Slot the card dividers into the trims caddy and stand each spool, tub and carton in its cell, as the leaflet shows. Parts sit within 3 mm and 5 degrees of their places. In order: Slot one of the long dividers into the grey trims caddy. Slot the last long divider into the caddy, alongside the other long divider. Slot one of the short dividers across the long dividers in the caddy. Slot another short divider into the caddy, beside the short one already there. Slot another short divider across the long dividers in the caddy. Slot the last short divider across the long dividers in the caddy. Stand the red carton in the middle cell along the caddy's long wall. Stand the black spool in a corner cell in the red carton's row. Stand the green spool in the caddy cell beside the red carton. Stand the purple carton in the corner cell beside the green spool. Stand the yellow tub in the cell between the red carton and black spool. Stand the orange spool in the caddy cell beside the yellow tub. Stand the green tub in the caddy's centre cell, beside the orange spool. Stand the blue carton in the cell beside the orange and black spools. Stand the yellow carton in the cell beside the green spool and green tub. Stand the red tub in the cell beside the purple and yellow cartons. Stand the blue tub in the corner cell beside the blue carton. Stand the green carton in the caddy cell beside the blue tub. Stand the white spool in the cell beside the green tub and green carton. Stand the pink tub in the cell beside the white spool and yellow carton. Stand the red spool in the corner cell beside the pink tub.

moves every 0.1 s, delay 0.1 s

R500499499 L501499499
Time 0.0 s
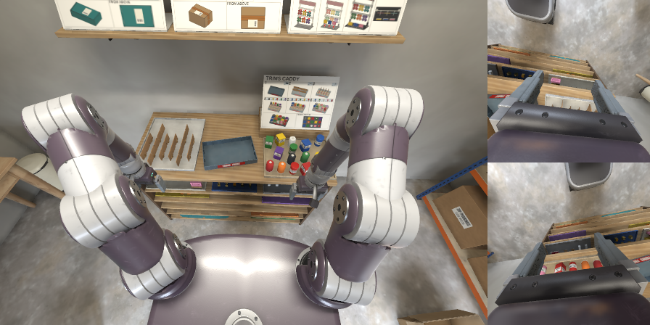C556 R558678329500600500400500504094e555553310 L402675338500600501400500504094e421557308

B503502500
L500499499 B510507500
R500500500 B521514500
B531521499
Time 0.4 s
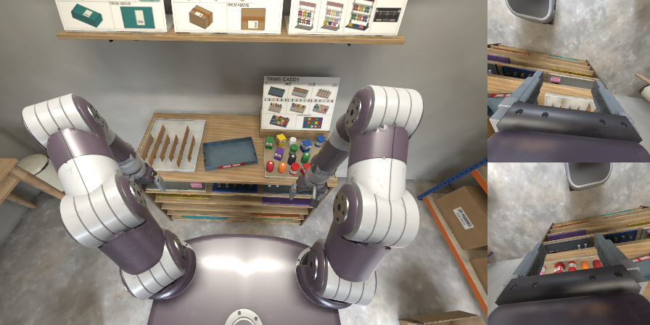C555 R558678330500600500400500504094e553553313 L401674339499600501400499504094e420557310

B540527499
B547532499
B552536500
B555537500
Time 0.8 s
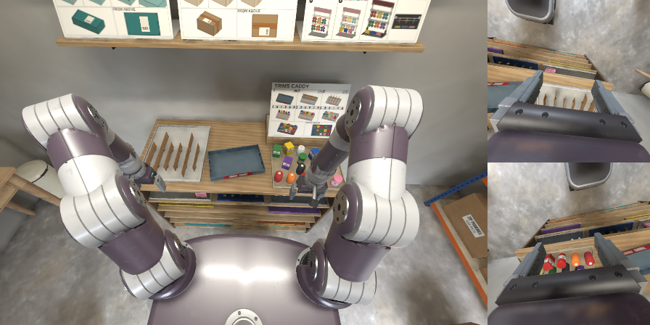C556 R558679329500600500400500504094e555553310 L402675338500600501400500504094e421557308

B556537499
B554536499
B549534499
B543529499
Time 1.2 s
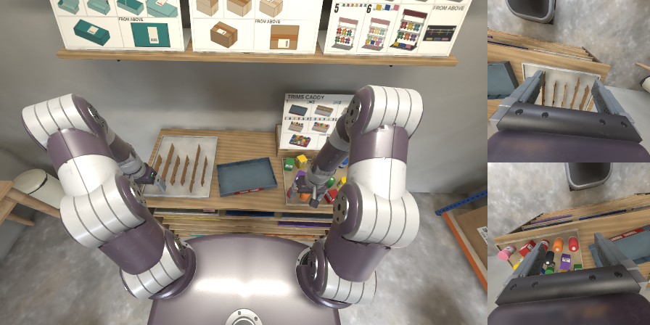C556 R559679328500600499400500504094e555553309 L402675337500600500400500504094e422557307

B535524500
B525517500
B515511500
hold
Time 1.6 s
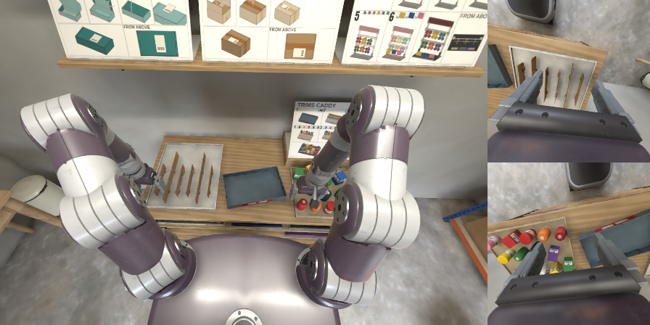C556 R559679327500600499400500504094e556553308 L403675337500600500400500504094e423557306

hold
hold
hold
hold
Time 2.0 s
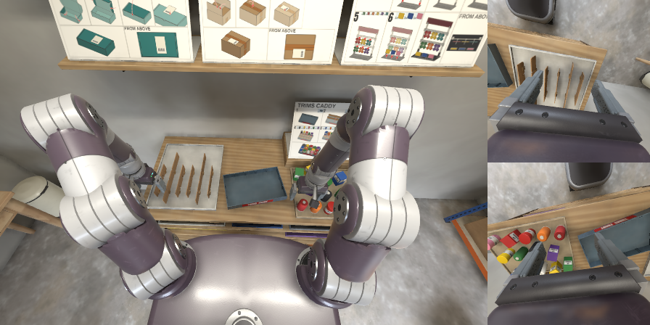C556 R558678329500600500400500504094e554553311 L402675338500600501400500504094e421557308

R504500501 L502503504500500500460
R511499499 L507506507500500500460
R521499497 L514511512500500500460
R526499497 L519515518501500500468
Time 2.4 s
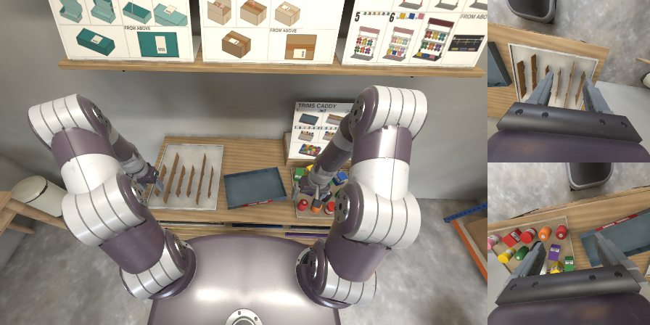C556 R563678328500600500400500504094e558553309 L405678341500600500400500504049e423560311

R523500498 L524521526
R516500499 L527526531
R508499499 L529528533501499500500
L529528533
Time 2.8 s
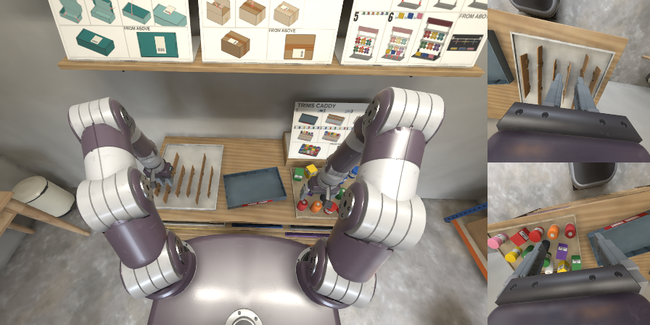C556 R569679328500600500400500504094e563554309 L415688353500600501400500503026e428570322

R500499499 L529527532
L529527532502500499500
L529527532
L528527532502500500500
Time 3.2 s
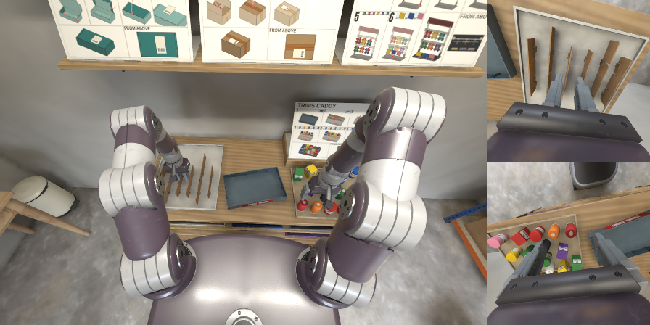C556 R570678328500600500400500504094e563554308 L427700367500600501400500503026e435583331

L526524529502500500500
L521520525
L515514517
L509508510
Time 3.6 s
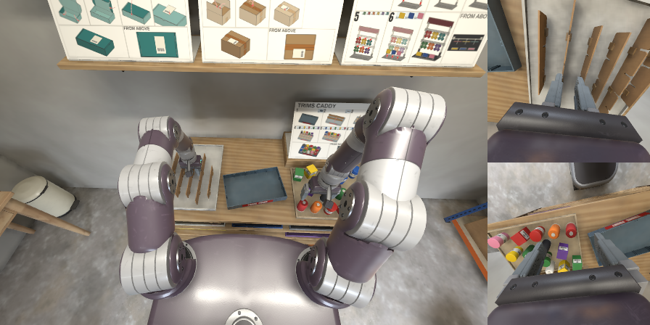C556 R569679328500600500400500504094e562554308 L436709378500600502400500503026e441595336

L505503504
hold
L500499500501499500500
hold
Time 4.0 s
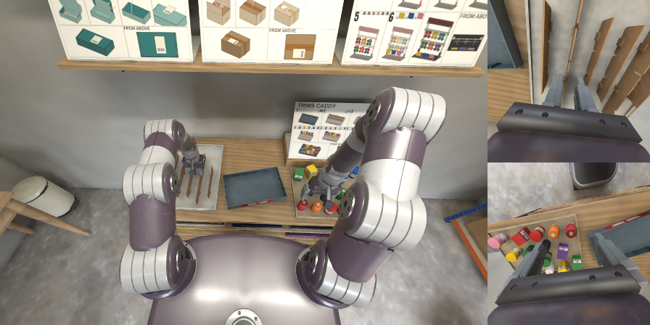C556 R569678328500600500400500504094e563554308 L438710379500600503400500502026e442596337

hold
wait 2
R500499498 L499498498
hold
hold
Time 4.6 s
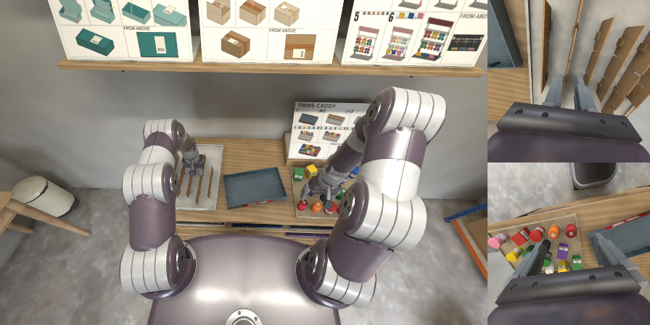C556 R570678328500600500400500504094e563554308 L437710379500600503400500502026e442596337

hold
R500499499
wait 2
L502505500500501500500
L503512501
L503519501
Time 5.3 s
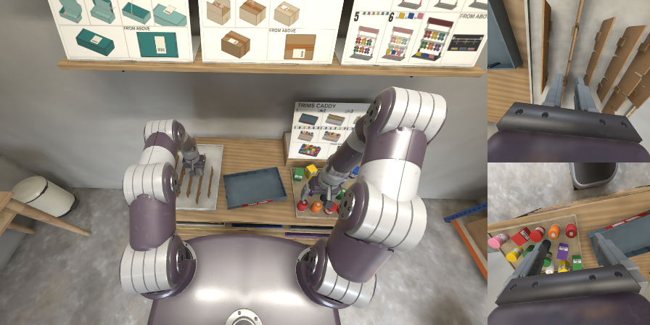C556 R570678328500600500400500504094e563554308 L438713379500600503400500503026e443598337

L501522500
L501521500
L500516499
L500509499
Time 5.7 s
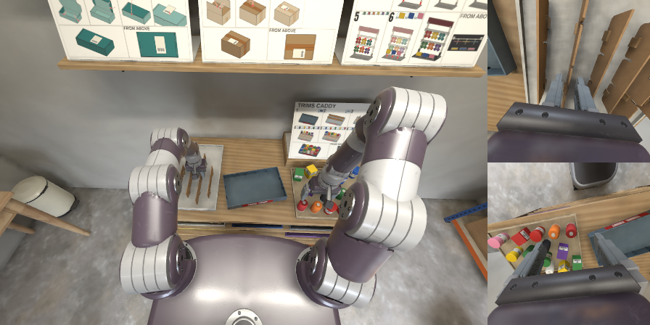C556 R570678327500600500400500504094e563554308 L439721380500600503400500503026e443607338

hold
hold
L500499499501500500474
hold
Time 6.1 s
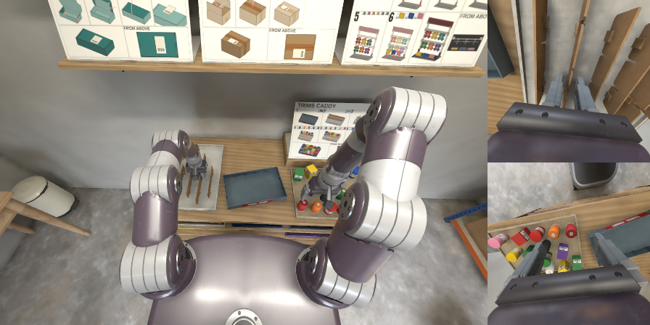C556 R570678328500600500400500504094e563554308 L438722380500600503400500503011e443607338

hold
hold
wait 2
L500493499
L500485499
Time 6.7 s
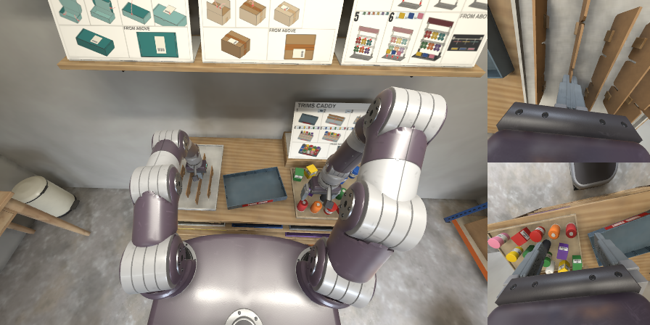C556 R570678328500600500400500504094e563554308 L438722380500600504400500503002e443607338

L500474499
L500466498
L502466498499502500500
L506473498499504500500
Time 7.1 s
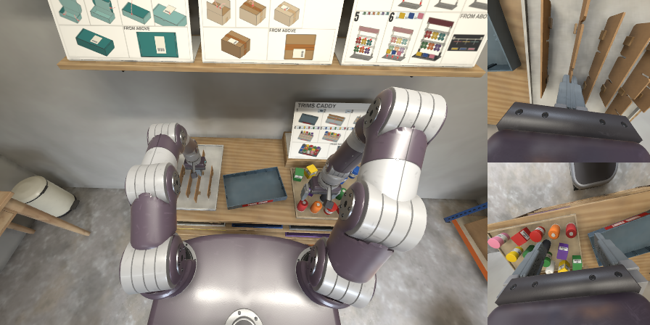C556 R570678327500600500400500504094e563554308 L439711379500600504400500503002e443595336

L515484498500508499500
L524493498500513499500
L530497497500517500500
R500499499 L534497496500519500500
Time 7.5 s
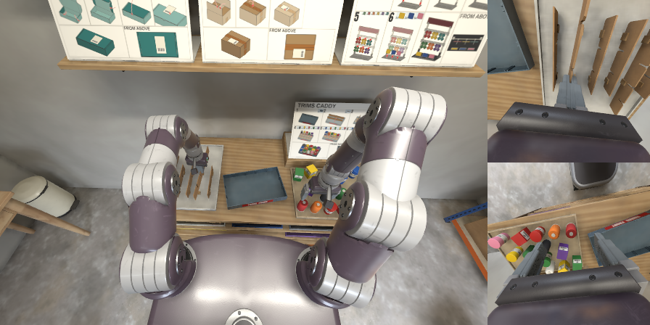C556 R570678328500600500400500504094e563554308 L446705379501600504401500517002e449591336

L535498496501520499500
L535499496501520499500
L535499496500520499500
L535498496500520499500
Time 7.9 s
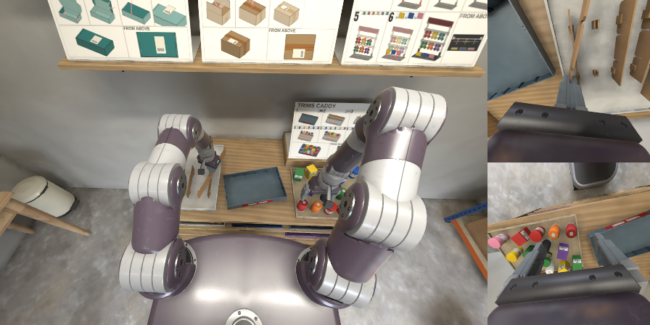C556 R569678328500600500400500504094e562554308 L461705378502600504411500545002e458590335

L535498496501520498500
L534498496501520499500
L534498496500520499500
L535498496500520499500
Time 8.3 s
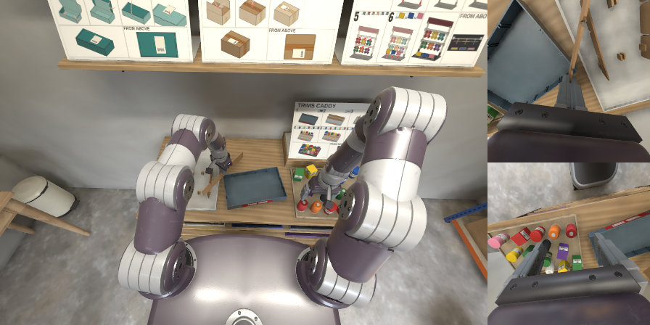C556 R569678328500600500400500504094e562554308 L475705376504600504428500569002e466591334

L535499496501520499500
L535499495501520499500
L534498496501520499500
L534498496500519499500
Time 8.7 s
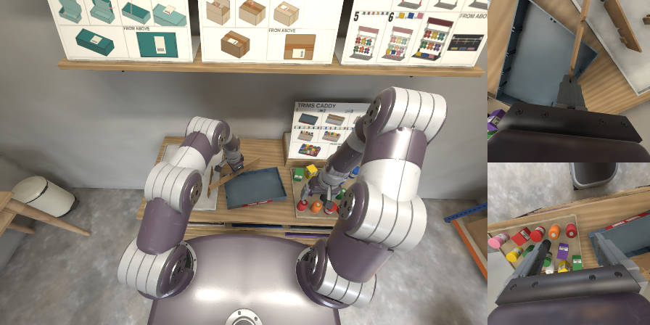C556 R569678328500600500400500504094e562554308 L491704375506600503451500587002e475592332

L533499496500519499500
L531499496501518499500
L524498497501514499500
L515499497500509499500
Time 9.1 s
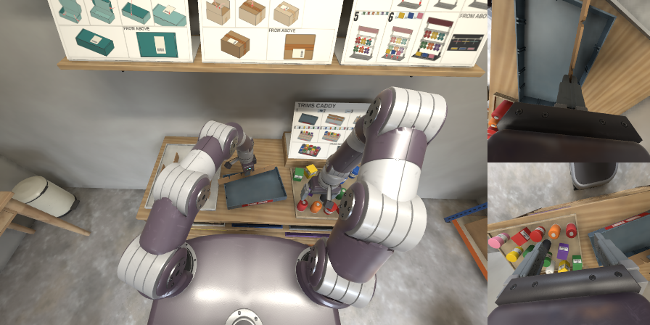C556 R569678328500600500400500504094e562554308 L504704374507600502476500597002e482594330

L507498499
L501498499500501499500
L499499499
hold
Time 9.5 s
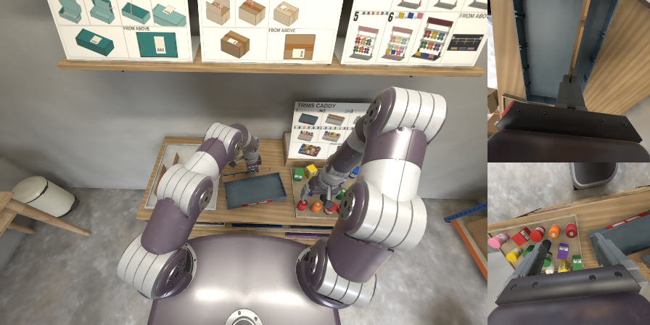C556 R569678328500600500400500504094e562554308 L507704374508600501481500598002e483595330

hold
hold
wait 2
L500505499
L502511499
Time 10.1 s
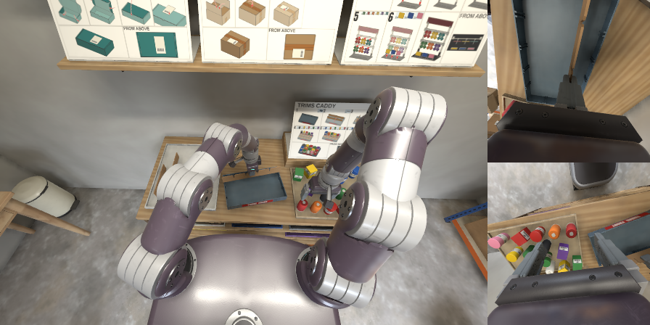C556 R569678328500600500400500504094e562554308 L507704374508600501481500598002e483596330

L503514500501500499500
L503513500
L502513499501500499500
L500510499
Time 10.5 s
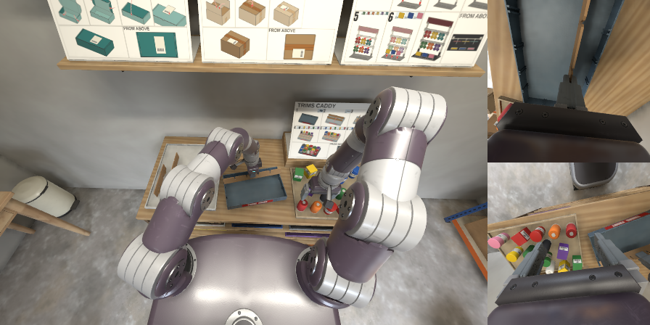C556 R569678328500600500400500504094e562554308 L509710374508600502481500598002e484600331

L498507499
L496505499
L497505499500500501500
L498504499
